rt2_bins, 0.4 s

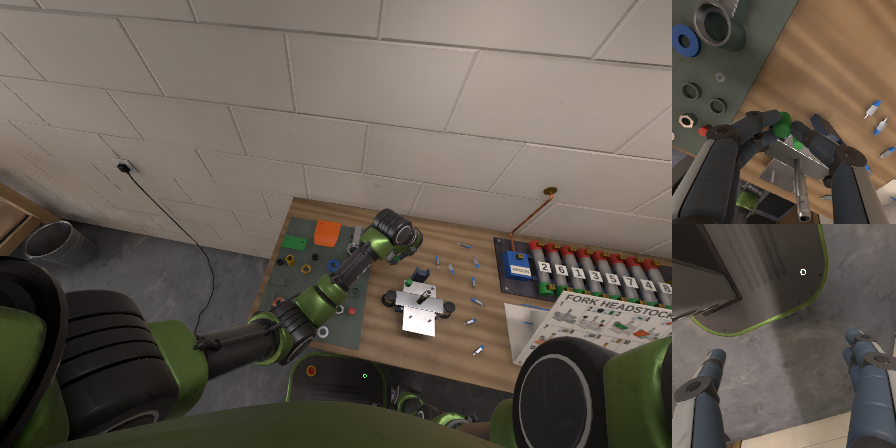R 32 -207 538, 8 -3 -100, 95 -29 9, 126, tips 0 -75 146, 12 74 147, -12 74 147. L 469 -165 965, 0 3 -100, 36 -93 -3, 9, tips 0 15 145, 12 -12 146, -12 -12 146. Base. Camera 101 5 1726, 53 4 -84, 8 -100 0

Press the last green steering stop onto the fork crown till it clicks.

0 128 128 128 128 128 128 0 128 128 128 128 128 128 128 128 128 100 68 120 129 129 76 255 128 128 128 128 128 128 128 128 128 128 128 128
